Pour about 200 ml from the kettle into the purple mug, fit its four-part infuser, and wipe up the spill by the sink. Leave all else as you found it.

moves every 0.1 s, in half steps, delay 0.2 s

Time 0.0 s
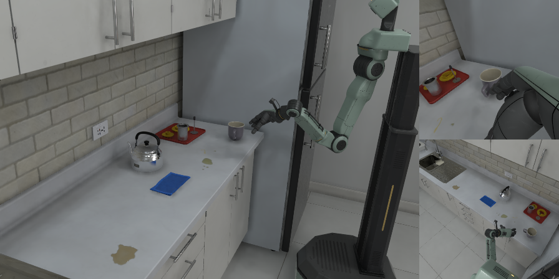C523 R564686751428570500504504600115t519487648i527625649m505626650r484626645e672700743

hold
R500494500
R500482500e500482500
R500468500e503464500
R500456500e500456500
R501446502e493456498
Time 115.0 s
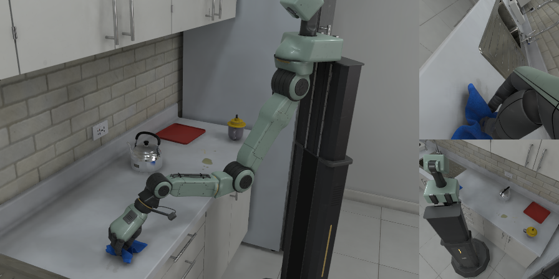C523 R433723542473594520439499421000t521546647i522568649m508554576r487552568e535682602

R511502564
R511502564
R509500563
R508502554
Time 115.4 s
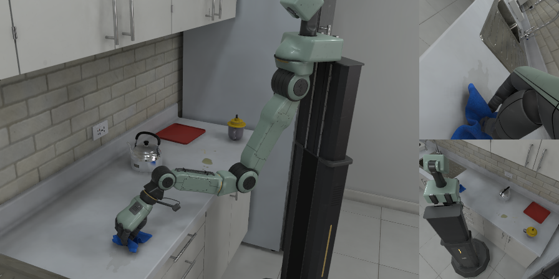C523 R436723556473594520439499421000t521546647i522568649m508554576r487552568e540687610

R507502540
R505500524
R502500509
hold
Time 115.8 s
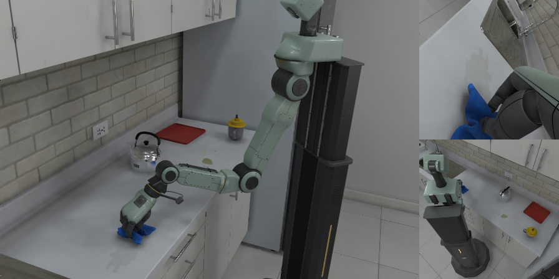C523 R437723565473594520439499421000t521546647i522568649m508554576r487552568e544689614

hold
R500500500
R501492504
R502480509
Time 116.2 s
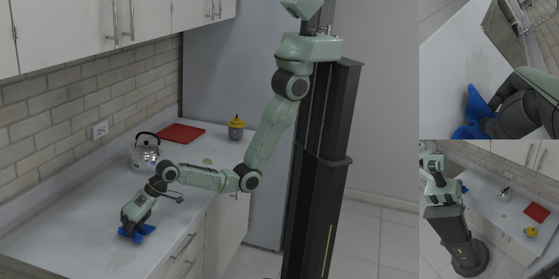C523 R437723565473594521439500421000t521546647i522568649m508554576r487552568e544689614

R501458514
R502438519
R502420526
R504408532
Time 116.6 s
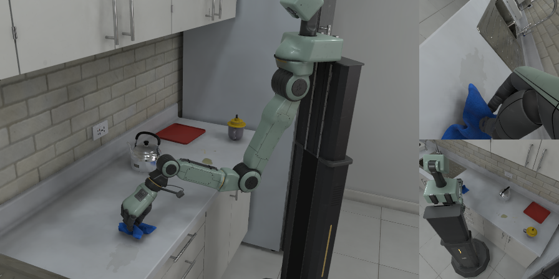C523 R438714568473594520439500421000t521546647i522568649m508554576r487552568e542688615

R505402536
R507406542502502499500
R514422562502504499500
R520444580502506499500
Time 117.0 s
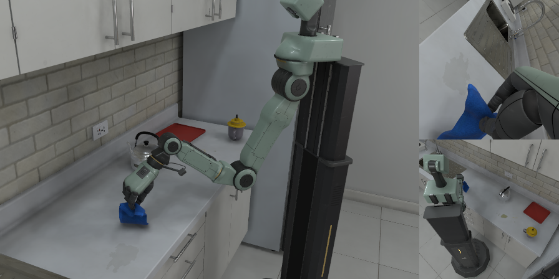C523 R439694577473594521439500421000t521546647i522567649m508554576r487552568e537686615

R525472594502508499500
R530492600499508498500
R531500602502508499500
R531500602502508499500
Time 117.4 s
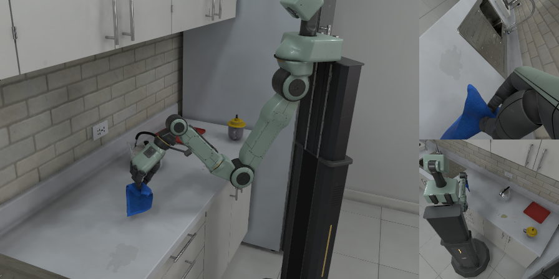C523 R445686596474594521435499424000t521546647i522567649m508554576r487552568e539688622

R531500602502508499500
R531502602502510499500
R531502602502510499500
R529500603502508499500
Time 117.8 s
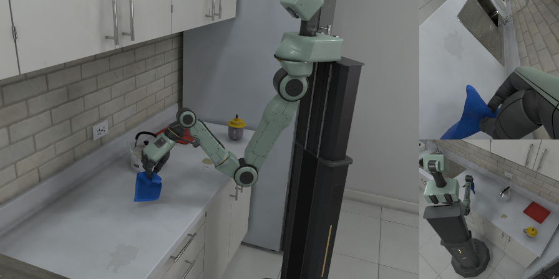C523 R452686618475594523431499428000t520546647i522567649m508554576r487552568e545691630

R529500603502508499500
R531500602502510499500
R530502600502510499500
R530502600502508499500
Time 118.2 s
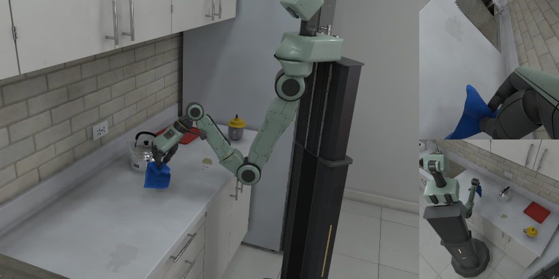C523 R458686640476594525426499433000t520546647i522567649m508554576r487552568e550692637

R531500602502508499500
R531500602502510499500
R530500600502510499500
R528502599502508499500i507465482
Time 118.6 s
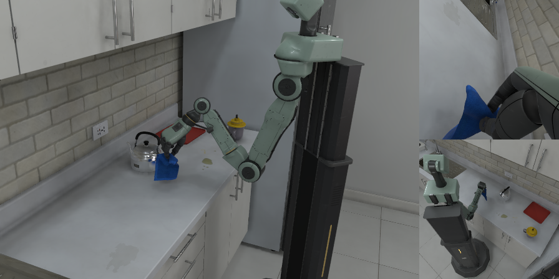C523 R465686663478594526422499437000t520546647i522567649m508554576r487552568e553692644

R526510593502508499500
R520524577502508499500
R502546526502506499500t504536483i507465481
R485564474
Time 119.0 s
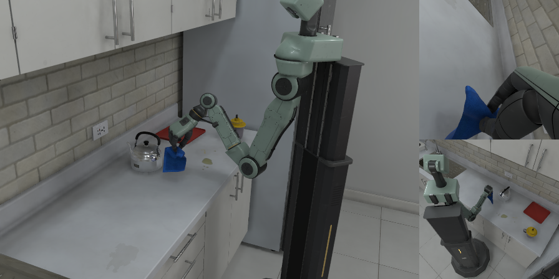C523 R471689683480594528419500442000t520545647i522567649m508554576r487552568e555692650

R476570448
R475564443i507464481
R477560445
R475560446t504537482
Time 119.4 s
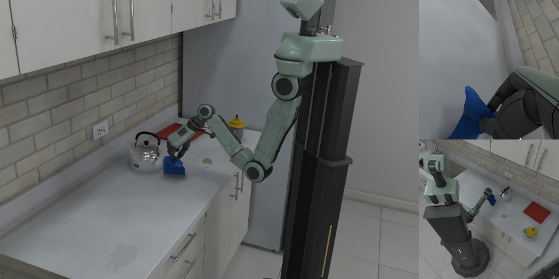C523 R467703675481594528418501443000t520545647i522567649m508554576r487552568e561694643

R475562446i507464480
R477560445t505538482
R478550447
R479540451
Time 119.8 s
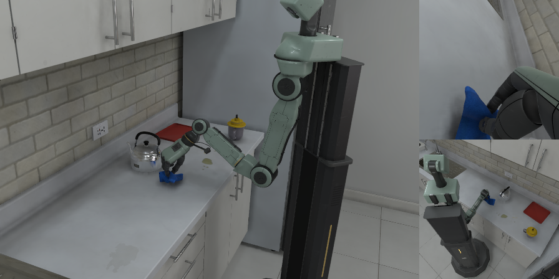C523 R462717664481594529418501443000t520545648i522566649m508554576r487552568e566696637

R484528465i507463480
R491516477
R496506488
R498502494t505538481
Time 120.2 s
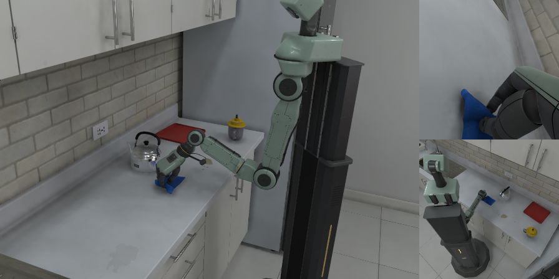C523 R458723656481594529418501443000t520545648i522566650m508554576r487552568e568696635

Rt505539481
hold
Rt505538482
Rt503526489i505475488m500500502r500499502
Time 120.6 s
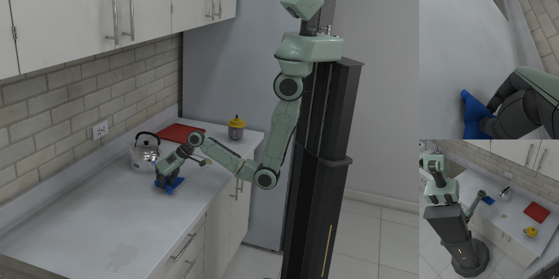C523 R458723655481594529418500443000t520545648i522566650m508554576r487552568e568696635

Rt500501498i500499498m500499505r500499506
Rt500484500i498517500m500497510r500496509
Rt500480501i498520501m500499510r500497508
Rt500479502i497520501r500499506
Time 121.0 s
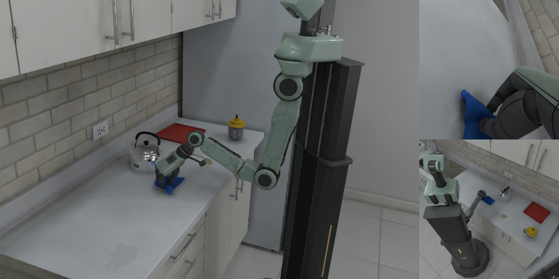C523 R458723655481594529418500443000t519543647i522570649m508553581r487550574e568696635

Rt500484501i499507500m499501504
Rt501489500i499500500
R501500502i500497500
R501492502t501497500i500498500m500500501
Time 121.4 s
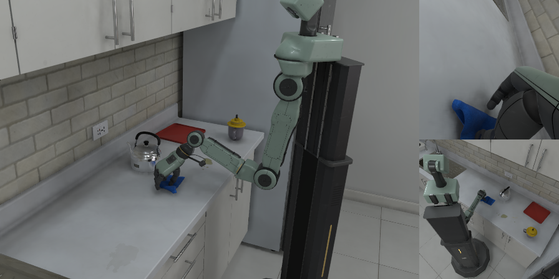C523 R458723655481594529418500443029t519522648i519588650m508552589r487549579e568696635

R500478500
R500454500t501502501
R500434500t500501500i500504500
R498416501t500498500i500508500
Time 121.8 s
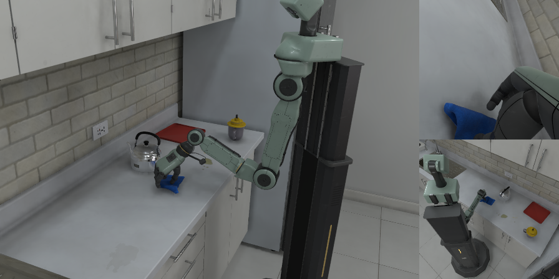C523 R458716655480594529418500443030t520520649i520586650m508552589r487549580e566696635

R500406500t500494500i500510500
R499410498t500491500i500511500
R499424498t500490500i500511500
R498448501t500489500i500511500
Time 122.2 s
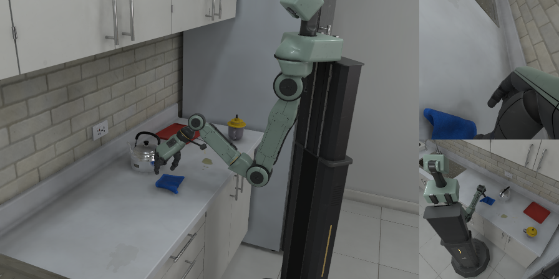C523 R458699655480594529418500443041t520515649i520597650m508552590r487549580e557694638

R498470501t500489500i500511500
R500486500t500490500i500509500
hold
hold
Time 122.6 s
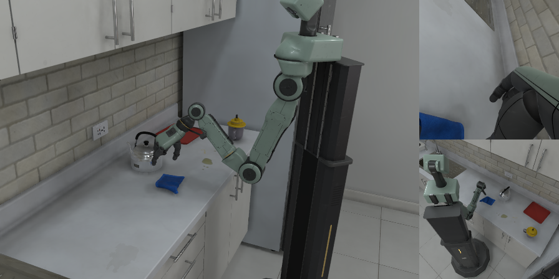C523 R458691655480594529418500443061t520502649i519611650m508552590r487549580e552692640

hold
hold
hold
hold
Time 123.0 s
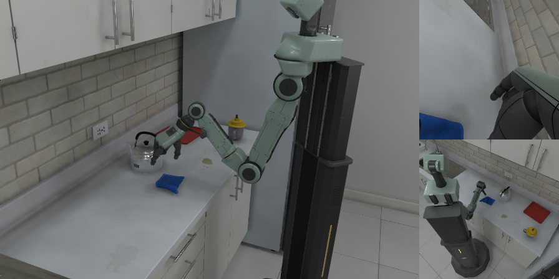C523 R458691655481594529418500443065t519498649i519613650m508552590r487549580e552692640

hold
hold
hold
hold
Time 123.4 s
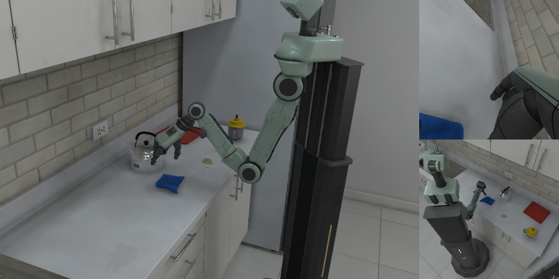C523 R458691655481594529418500443065t519498649i519613650m508552590r487549580e552692640

hold
hold
hold
hold
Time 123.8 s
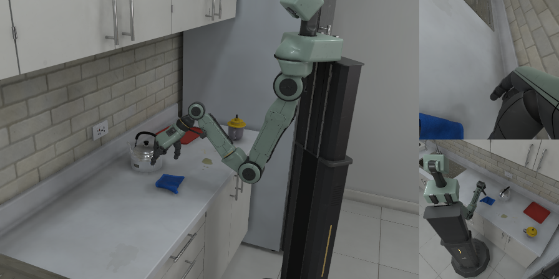C523 R458691655481594529418500443065t519498649i519613650m508552590r487549580e552692640

hold
hold
hold
hold
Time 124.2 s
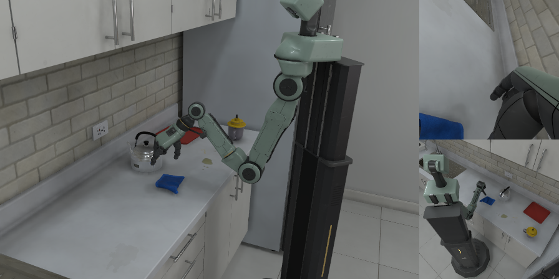C523 R458691655481594529418500443065t519498649i519613650m508552590r487549580e552692640

done
